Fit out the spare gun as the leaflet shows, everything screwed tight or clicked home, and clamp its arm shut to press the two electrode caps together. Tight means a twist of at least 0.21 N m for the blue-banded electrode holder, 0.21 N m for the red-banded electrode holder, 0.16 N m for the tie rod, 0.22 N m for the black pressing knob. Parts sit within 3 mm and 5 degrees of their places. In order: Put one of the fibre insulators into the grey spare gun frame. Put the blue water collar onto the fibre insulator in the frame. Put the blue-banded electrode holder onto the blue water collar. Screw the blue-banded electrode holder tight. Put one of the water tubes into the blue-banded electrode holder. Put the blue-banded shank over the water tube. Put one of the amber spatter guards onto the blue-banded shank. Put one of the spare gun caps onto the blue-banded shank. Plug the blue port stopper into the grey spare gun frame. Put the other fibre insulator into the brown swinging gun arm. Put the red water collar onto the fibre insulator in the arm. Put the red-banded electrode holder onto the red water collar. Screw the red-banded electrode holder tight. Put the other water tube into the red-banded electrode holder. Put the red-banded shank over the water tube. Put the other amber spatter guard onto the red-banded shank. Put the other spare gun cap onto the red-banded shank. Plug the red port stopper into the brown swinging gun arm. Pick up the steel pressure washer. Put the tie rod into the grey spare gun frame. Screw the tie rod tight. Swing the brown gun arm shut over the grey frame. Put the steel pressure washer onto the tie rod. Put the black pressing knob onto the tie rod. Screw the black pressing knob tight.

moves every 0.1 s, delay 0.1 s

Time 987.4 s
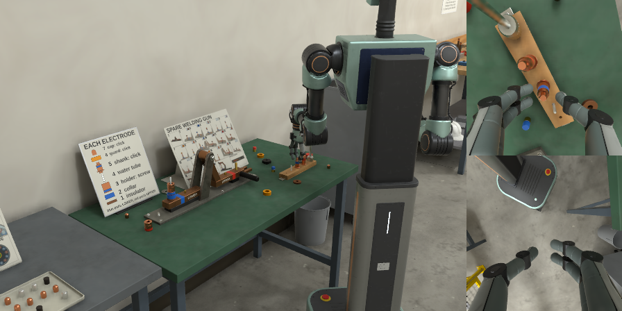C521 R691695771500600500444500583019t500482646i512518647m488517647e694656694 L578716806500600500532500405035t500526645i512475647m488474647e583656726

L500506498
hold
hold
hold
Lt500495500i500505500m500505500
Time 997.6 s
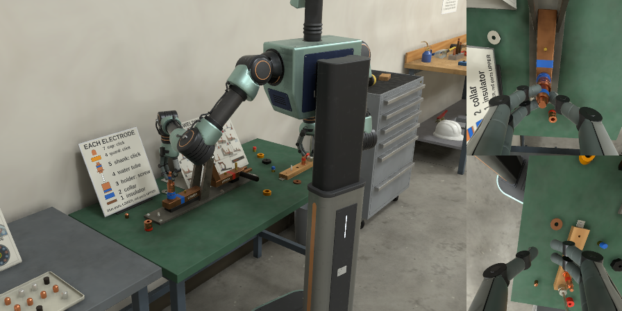C521 R585695773500600500411500545019t500482646i512518647m488517647e626656708 L438692703499600501575501434008t500514645i512488646m488490646e470634630

hold
Lt500486494i500511496m500510496
Lt500495498i500504499m500503499
Lt500501500i500499500m500499500
Lt500502500i500498500m500498500
Lt500503499i500497499m500497499
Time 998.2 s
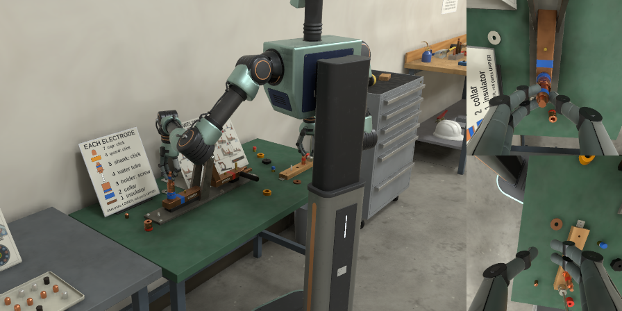C521 R585695773500600500411500545019t500482646i512518647m488517647e626656708 L438691703499600501575502433012t500516646i512486647m488488647e470633630

Lt500503499i500496499m500497499
Lt500512499i500488499m500486499
Lt500518500i500482500m500476499
Lm500482500
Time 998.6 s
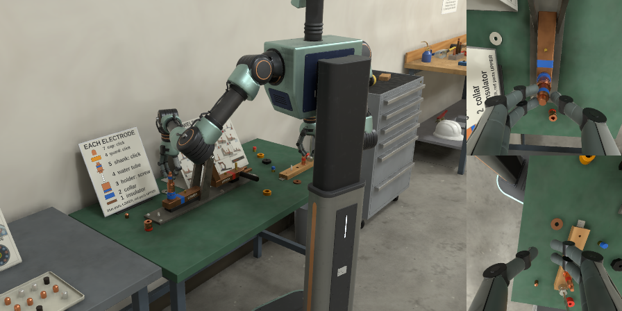C521 R585695773500600500411500545019t500482646i512518647m488517647e626656708 L438690704499600501575502433026t500523645i512479646m488480646e469633630

hold
Lm500498500
hold
hold
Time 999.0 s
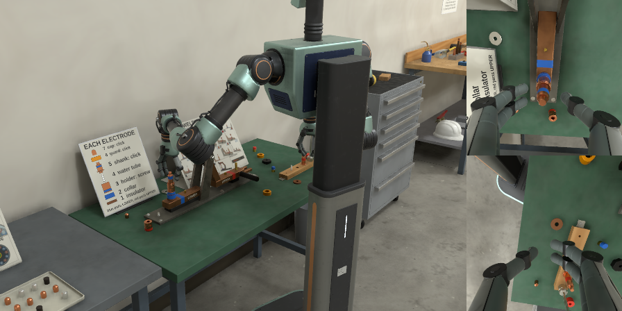C521 R585695773500600500411500545019t500482646i512518647m488517647e626656708 L438690703499600501575502433052t500535645i512466646m488466646e470633630

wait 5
L501496500
L501485500
L501472500
L501461499
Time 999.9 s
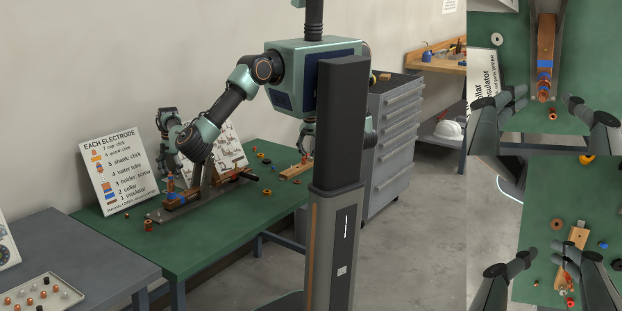C521 R585695773500600500411500545019t500482646i512518647m488517647e626656708 L438685704498600501575502433052t500535645i512466646m488466646e466629628

L501458499
L502462499
L502472500
L502484500
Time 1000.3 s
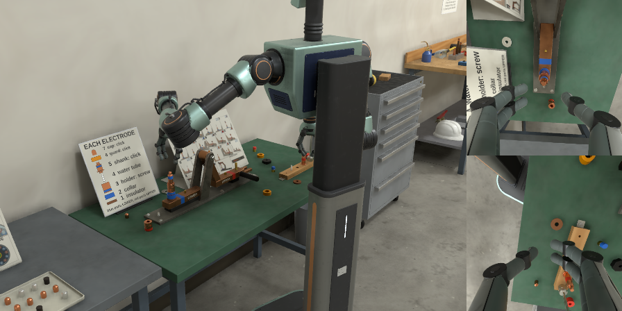C521 R585695773500600500411500545019t500482646i512518647m488517647e626656708 L438670703498600501575502433052t500535645i512466646m488466646e457615626

hold
hold
hold
B501498497
B505490487
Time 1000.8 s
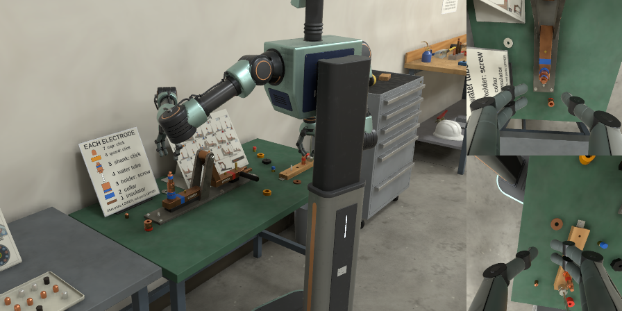C521 R586695773500600500411500545019t500482646i512518647m488517647e626656708 L438669704499600501574502433052t500535645i512466646m488466646e456613626

B511480472
B517469458
B522459445
B525451436
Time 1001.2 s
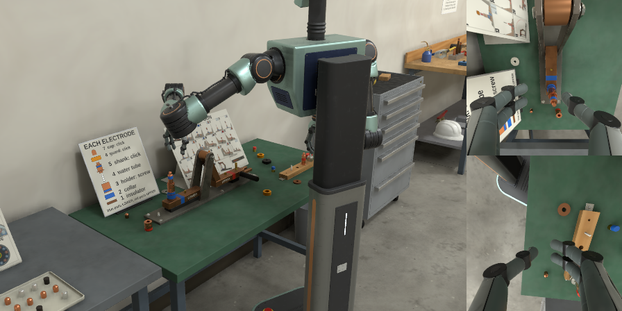C521 R603695783500600500416500555019t500482646i512518647m488517647e636656715 L448669731499600502566502425052t500535645i512466646m488466646e458614652

B527447429
B527445426
B527445426
B526446428
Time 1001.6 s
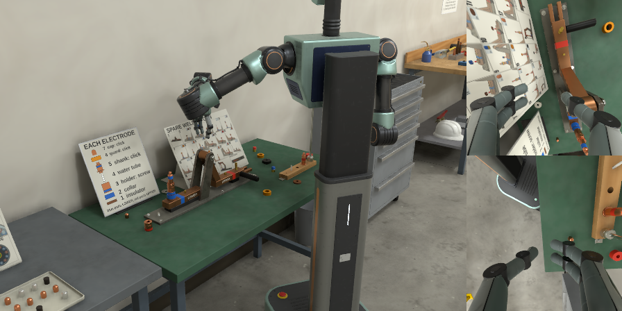C521 R638695798500600499430500571019t500482646i512518647m488517647e655656723 L476669780499600501549501413052t500535645i512466646m488466646e468613700

B525451433
B522457441
B518466453
B513476467
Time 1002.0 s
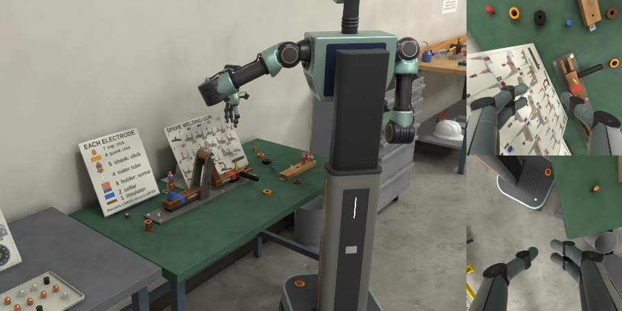C521 R669695804499600499444500583019t500482646i512518647m488517647e672656726 L507669814499600501533501406052t500535645i512466646m488466646e484613736

B507488482
hold
hold
hold
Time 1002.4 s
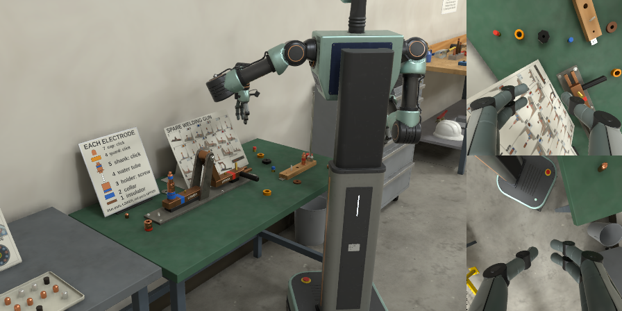C521 R674695803500600500446500584019t500482646i512518647m488517647e675656726 L512669819499600501530502405052t500535645i512466646m488466646e487613742

hold
hold
L503498501
hold
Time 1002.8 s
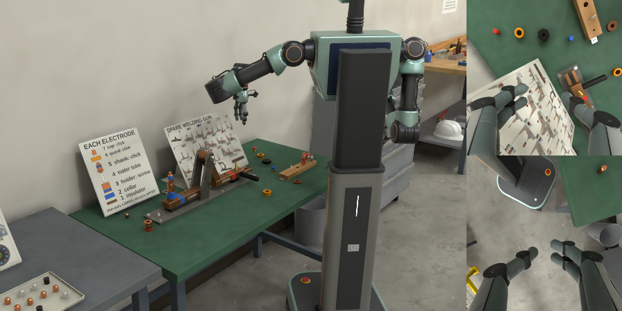C521 R674695804500600499446500584019t500482646i512518647m488517647e675656727 L512669819499600501530502405052t500535645i512466646m488466646e487614743

hold
hold
hold
L506508506
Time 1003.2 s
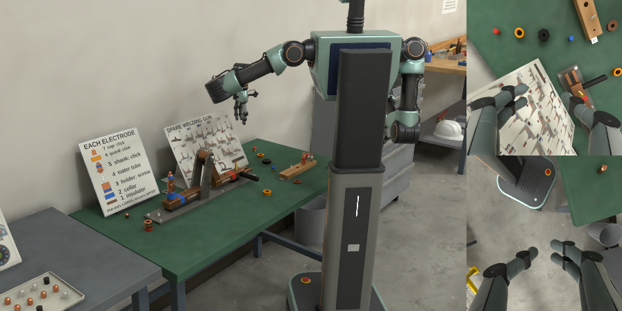C521 R674695803500600500446500584019t500482646i512518647m488517647e675656727 L511669819499600502530502405052t500535645i512466646m488466646e487613743

L511517514
L515524519
L518529523
L521533526500499500500
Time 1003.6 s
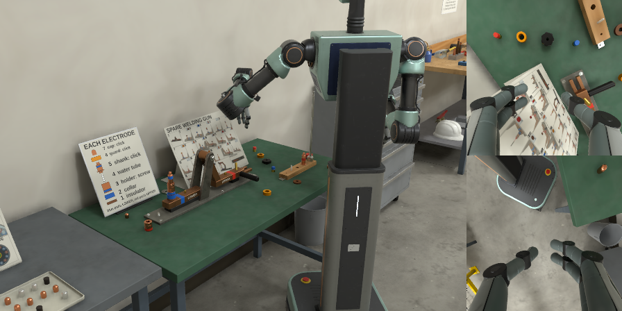C521 R674695803500600500446500584019t500482646i512518647m488517647e675656727 L516678827500600501530501405052t500535645i512466646m488466646e505637749

L522535527
L521534526500500501500
L521535527500500501500
L521536528
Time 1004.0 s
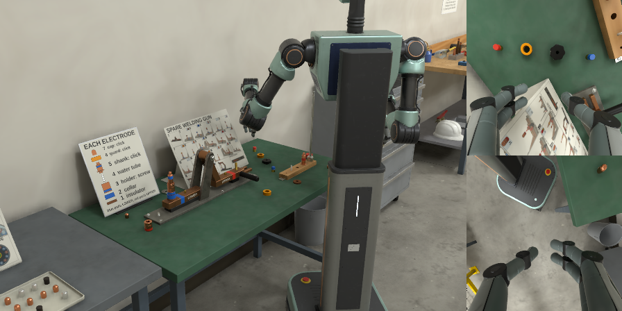C521 R674695803500600500446500584019t500482646i512518647m488517647e675656727 L525694838500600500531500405052t500535645i512466646m488466646e527650760

L521535528
L521535527
L520535527500499500500
L516532523
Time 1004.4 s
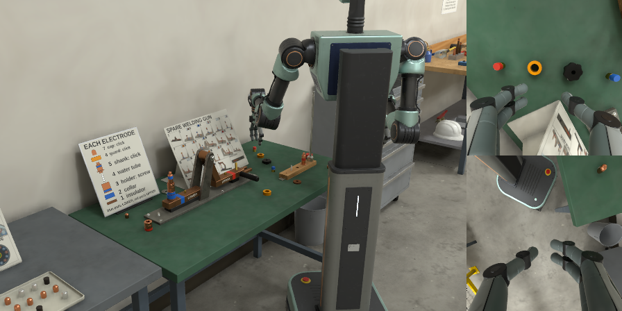C521 R674695803500600500446500584019t500482646i512518647m488517647e675656727 L534709850500600500531500405052t500535645i512466646m488466646e542651771

L511527515
L506519507
L502508502
hold
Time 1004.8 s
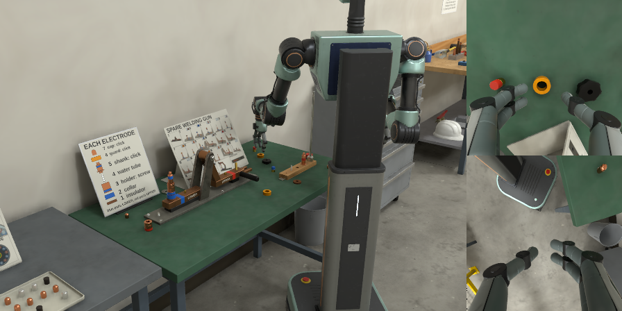C521 R674695804500600500446500584019t500482646i512518647m488517647e675656726 L537718855500600500532500405052t500535645i512466646m488466646e546650776

hold
hold
L500507500
L501515501
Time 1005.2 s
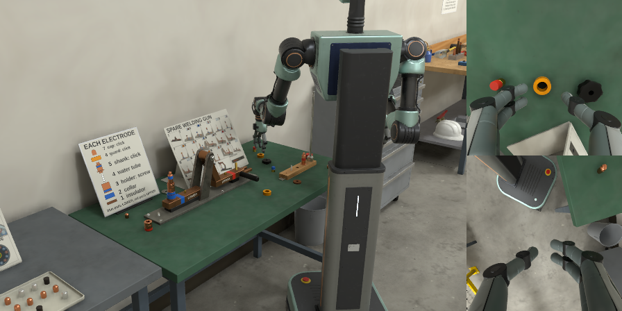C521 R674695803500600500446500584019t500482646i512518647m488517647e675656726 L537719855500600500532500405052t500535645i512466646m488466646e546650777

L501518501
L500516500
L500512499
L500508499
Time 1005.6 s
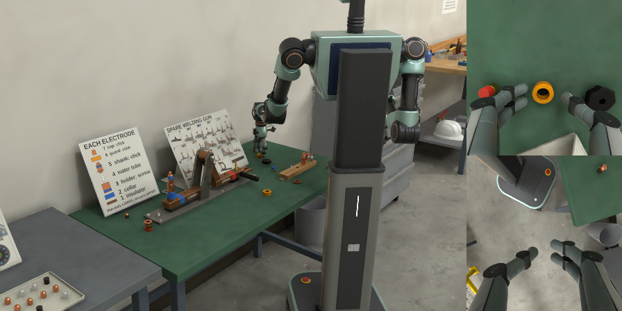C521 R674695804500600500446500584019t500482646i512518647m488517647e675656726 L537726855500600500532500405052t500535645i512466646m488466646e547649779

L500504499
hold
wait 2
Lt500495500i500504500m500504500
hold
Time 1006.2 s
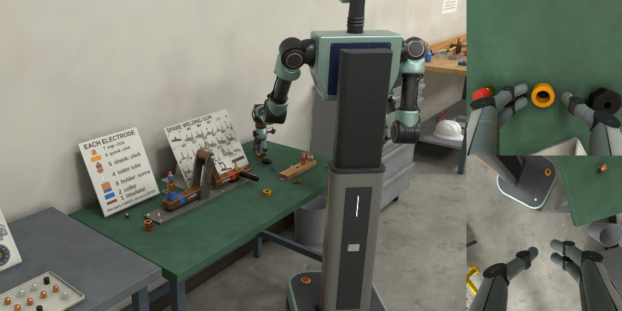C521 R674695803500600500446500584019t500482646i512518647m488517647e675656726 L537727855500600500532500405051t500535645i512467646m488466646e547649779

Li500504500m500504500
Lt500496500i500504500m500504500
Lt500496500i500504500m500504500
Lt500496500i500504500m500504500
Lt500496500i500504500m500504500
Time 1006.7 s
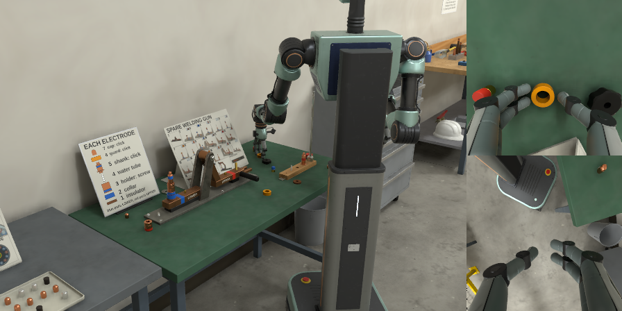C521 R674695803500600500446500584019t500482646i512518647m488517647e675656726 L537727855500600500532500405040t500528645i512472646m488472646e547649779

Lt500496500i500504500m500504500
Lt500496500i500504500m500504500
Lt500496500i500504500m500504500
Lt500496500i500504500m500504500
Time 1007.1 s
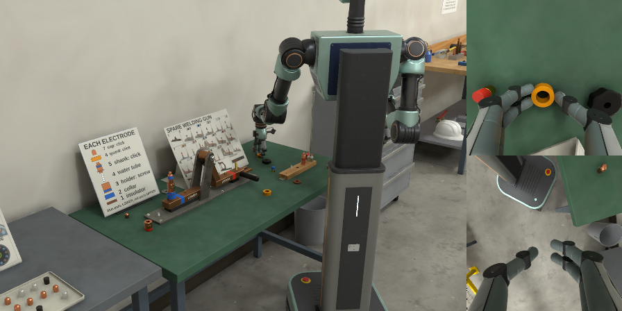C521 R674695803500600500446500584019t500482646i512518647m488517647e675656726 L537727855500600500532500405030t500523645i512477646m488477646e547649779

Lt500501500i500499500m500501500
Lt500496499i500503500m500502500
Lt500491497i500506498m500506498
Lt500486495i500510497m500509497
Lt500488496
L500495499t500488496i500509497m500510497
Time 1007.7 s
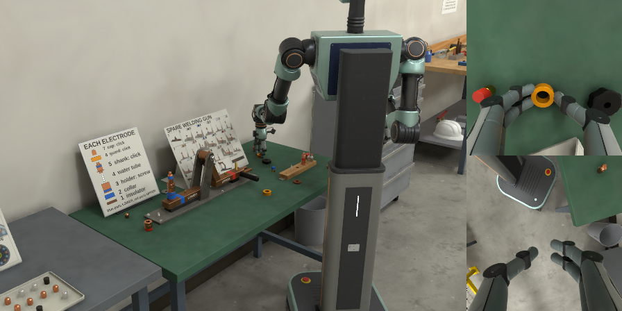C521 R674695803500600500446500584019t500482646i512518647m488517647e675656726 L537727855500600500532500405027t500522645i512478646m488477646e547649779

L500488498500501500500
L498481496
L494478494500502500500i500509498
L488474488500504500500
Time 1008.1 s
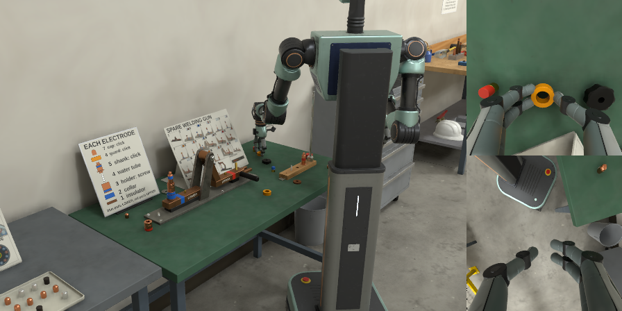C521 R674695803500600500446500584019t500482646i512518647m488517647e675656726 L536722855500600500531500405027t500522645i512478646m488478646e545650776

L480469480500507500500
L474465475500509500500
L473466473500510500500
L472465472499510500500
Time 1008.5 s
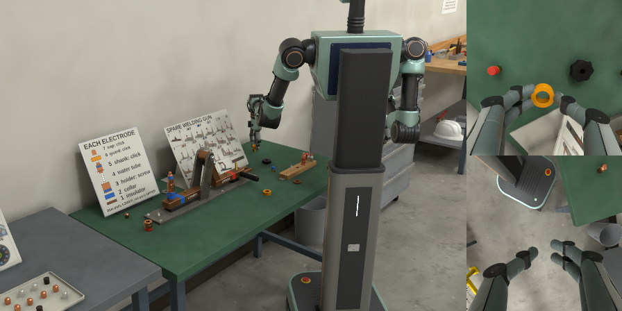C521 R674695803500600499446500584019t500482646i512518647m488517647e675656726 L527709846500600501520501402027t500522645i512478646m488478646e534651765

L474464471499510500500
L480462469499511500500
L490461467500511500500
L500461466500511500500
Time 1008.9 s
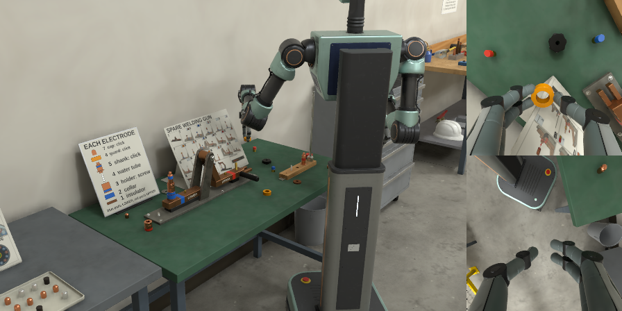C521 R674695803500600499446500584019t500482646i512518647m488517647e675656727 L518694834500600500505500400027t500522645i512478646m488478646e517646753

L510462466499511500500
L516463466499511499500
L518463466499511499500
L516467470500510500500
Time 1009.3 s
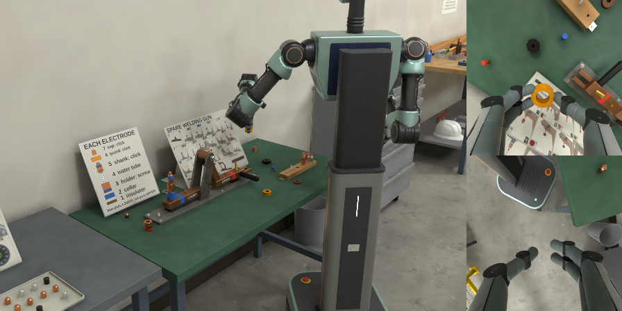C521 R674695803500600499446500584019t500482646i512518647m488517647e675656727 L522678820500600501488500401027t500522645i512478646m488478646e502635743

L513474476500508500500
L509483484499505499500
L505492493
hold
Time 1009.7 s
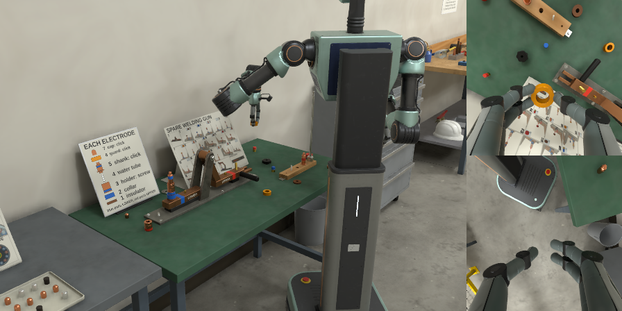C521 R674695803500600500446500584019t500482646i512518647m488517647e675656727 L526669811499600500478500402027t500522645i512478646m488478646e494624740

hold
hold
hold
hold
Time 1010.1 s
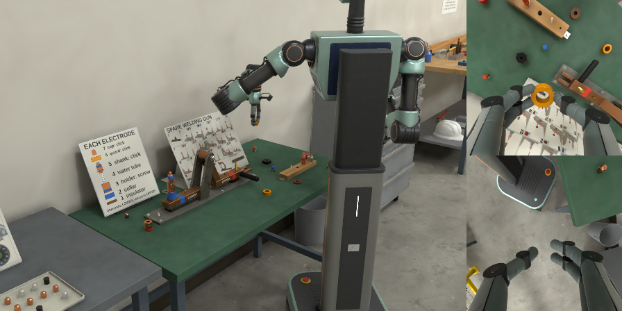C521 R674695803500600500446500584019t500482646i512518647m488517647e675656727 L526669811500600500478500402027t500522645i512478646m488478646e494624740

B498506506
B494515517
B489527528
B484537539
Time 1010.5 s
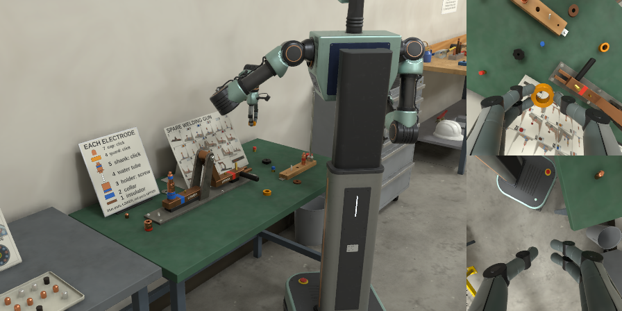C521 R666695804499600499442500582019t500482646i512518647m488517647e669656726 L519669805499600499483499402027t500522645i512478646m488478646e488624732

L494500496 B480546549
B477553558
B475557562
B472561567
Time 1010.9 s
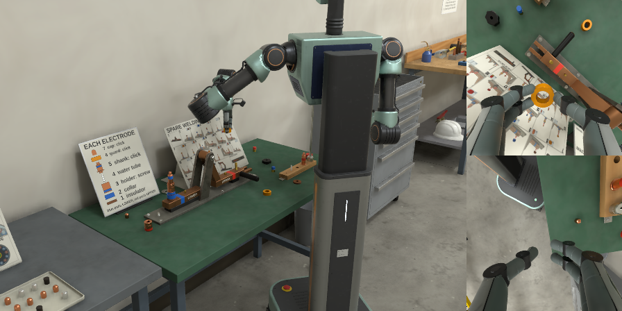C521 R631695799500600499430500572019t500482646i512518647m488517647e648656723 L485669776500600500499500400027t500522645i512478646m488478646e468624700

B472561568
B472561567
B475556562
B476553558
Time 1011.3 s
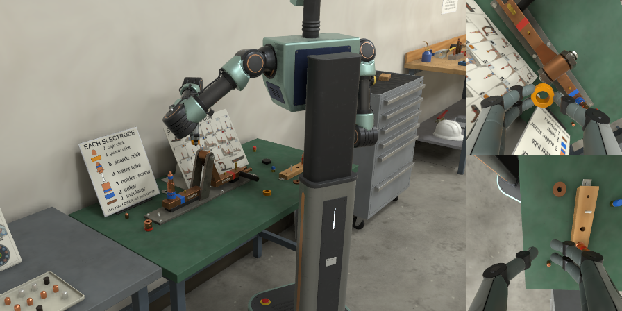C521 R593695786500600500418501557019t500482646i512518647m488517647e624656716 L454669735500600500518500402027t500522645i512478646m488478646e451624657

B480545550
B485535539
B490526529
B494515516
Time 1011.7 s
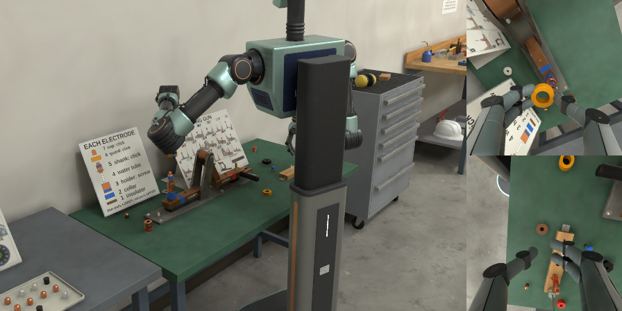C521 R570695774500600500411500546019t500482646i512518647m488517647e611656709 L439669706500600500530500405027t500522645i512478646m488478646e446625630

hold
hold
hold
hold
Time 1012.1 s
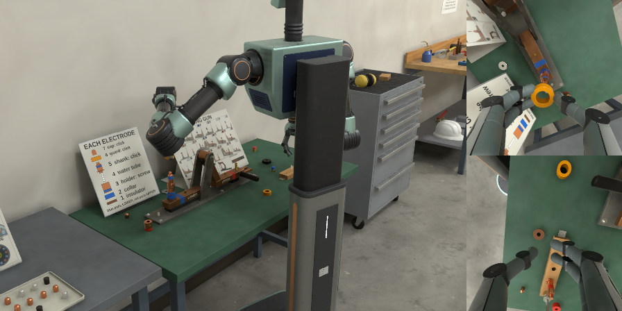C521 R569695774500600499411500545019t500482646i512518647m488517647e609656708 L438669705500600500531500405027t500522645i512478646m488478646e446625627

hold
hold
hold
hold
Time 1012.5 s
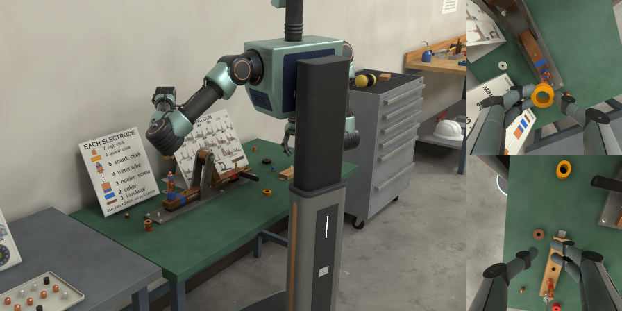C521 R569695773500600500411500545019t500482646i512518647m488517647e609656708 L438669705500600500531500405027t500522645i512478646m488478646e446624627

hold
L503511498
L503523496
L503525495
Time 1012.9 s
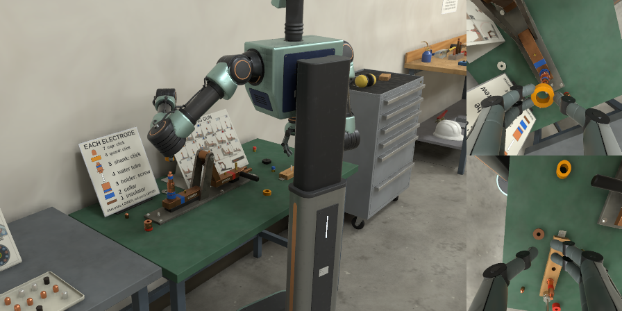C521 R569695773500600499411500545019t500482646i512518647m488517647e609656708 L438674704500600500531500405027t500522645i512478646m488478646e449627627

L503520496
L502510498500499501500
hold
L501499500
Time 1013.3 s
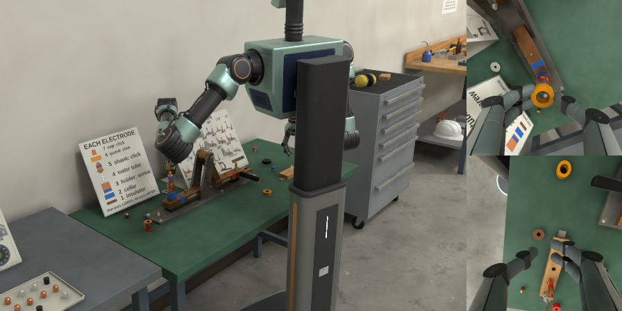C521 R569695773500600500411500545019t500482646i512518647m488517647e609656708 L438679703500600500532500405027t500522645i512478646m488478646e453631626

hold
hold
L500506500501500499500
L499513500
L499514499501500499500
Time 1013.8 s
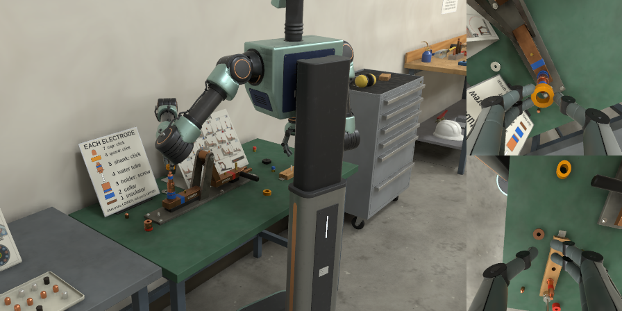C521 R569695773500600500411500545019t500482646i512518647m488517647e609656708 L438681703501600500532500405027t500522645i512478646m488478646e454632626

L500509500
L500507500
L501505500
L502503499
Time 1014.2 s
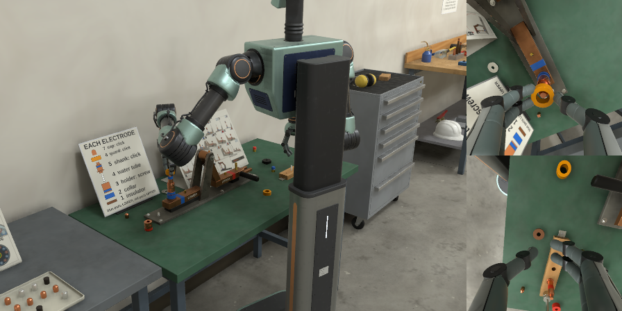C521 R569695773500600500411500545019t500482646i512518647m488517647e609656708 L438686704501600501532501405027t500522645i512478646m488478646e456634626

hold
hold
hold
L501505500t500481493i500516495m500517495
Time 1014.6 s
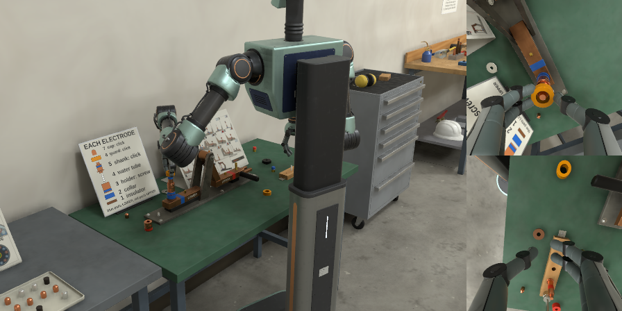C521 R569695773500600500411500545019t500482646i512518647m488517647e609656708 L438686703501600501532501405027t500522645i512478646m488478646e457634626

L501510500t500471486i500524490m500525490
L501513500t500470486
L501512499t500470485i500524490m500525490
L501511499
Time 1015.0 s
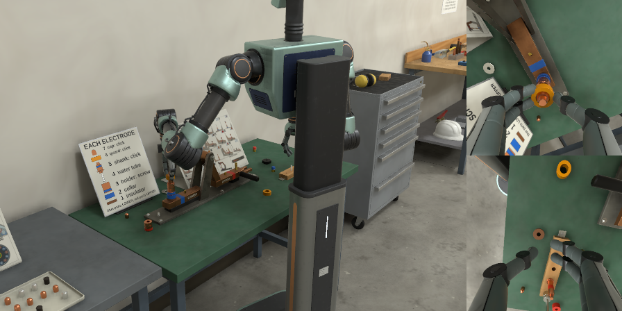C521 R569695773500600500411500545019t500482646i512518647m488517647e609656708 L438692703501600501532500405025t500521645i512480646m488478646e461638627

L501509500
L501508500
L501507500
L501508500
